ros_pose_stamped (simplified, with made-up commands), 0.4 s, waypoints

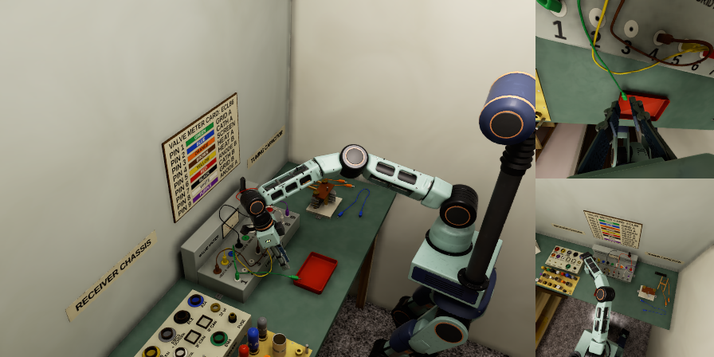R 485 306 112, -29 -22 -93, 57 -82 2, 23. Base. Camera -104 1265 1226, 47 -68 -56, -83 -56 0
pose: {position: {x: 0.4845, y: 0.3064, z: 0.1122}, orientation: {x: 0.938, y: 0.292, z: -0.176, w: 0.065}}
gripper: {position: 0.0229}
base: {forward: 0.0000, left: 0.0000, turn_left: 0.000}

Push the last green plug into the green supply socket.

pose: {position: {x: 0.4591, y: 0.2897, z: 0.0524}, orientation: {x: 0.931, y: 0.317, z: -0.170, w: 0.054}}
base: {forward: 0.0000, left: 0.0001, turn_left: 0.000}
